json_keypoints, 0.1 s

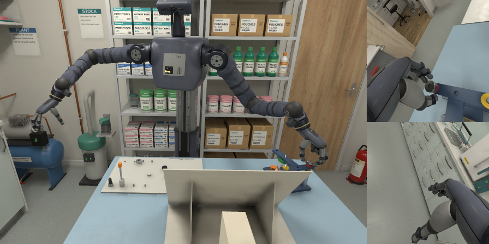R 474 -541 185, 0 0 -100, 91 -42 0, 96, tips 15 -12 123, 21 106 124, 4 106 125, -13 107 122, -28 104 102. L 305 677 141, 1 0 -100, -34 -94 0, 34, tips 15 -22 125, 24 -71 126, 6 -71 125, -10 -41 65, -22 -39 58. Base. Camera 1217 436 615, -88 -30 -37, -33 94 1
{"right": {"points": [474.2, -540.7, 305.4, 421.9, -516.5, 185.2, 527.0, -565.6, 185.6], "thumb": [15.0, -12.0, 123.1], "index": [21.1, 105.7, 124.2], "middle": [4.0, 106.2, 125.3], "ring": [-12.5, 106.7, 121.6], "little": [-28.2, 104.4, 102.2]}, "left": {"points": [303.0, 677.7, 260.6, 295.6, 652.2, 140.6, 313.8, 702.6, 140.7], "thumb": [14.8, -22.2, 124.6], "index": [24.1, -71.0, 125.8], "middle": [6.3, -70.6, 125.2], "ring": [-9.8, -40.5, 65.0], "little": [-21.5, -38.8, 58.0]}, "base": [0.0, 0.0, 0.000]}

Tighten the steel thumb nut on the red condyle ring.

{"right": {"points": [474.6, -540.6, 305.4, 422.3, -516.2, 185.2, 527.4, -565.4, 185.5], "thumb": [14.9, -11.9, 123.1]}, "left": {"points": [304.9, 677.6, 259.8, 309.1, 650.7, 139.9, 301.8, 704.0, 139.8], "thumb": [14.9, -22.0, 124.6], "middle": [6.3, -69.8, 125.2], "ring": [-9.7, -40.5, 65.1], "little": [-21.5, -39.2, 59.2]}}
